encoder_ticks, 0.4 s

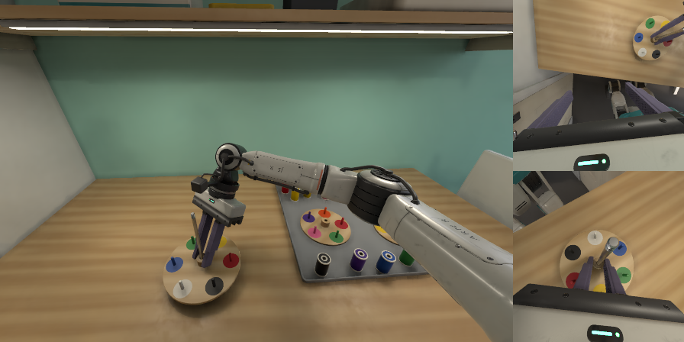R joints 80 20 -79 72 -75 85 -71, 489 -10 50, -24 41 -88, 86 51 0, 25. L joints 145 53 -112 104 -53 105 -131, 370 269 297, 0 0 -100, 0 -100 0, 128. Torso joints 279. Base. Head -20 30. Camera 155 -31 473, 81 -29 -50, -34 -94 0
2964,2281,1154,2866,1200,3017,1244,25,3702,2648,770,3228,1442,3244,563,128,279,0,0,2048,1822,2389

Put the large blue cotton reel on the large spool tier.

2966,2281,1155,2863,1201,3021,1241,39,3702,2648,770,3228,1442,3244,563,128,279,0,0,2048,1824,2390
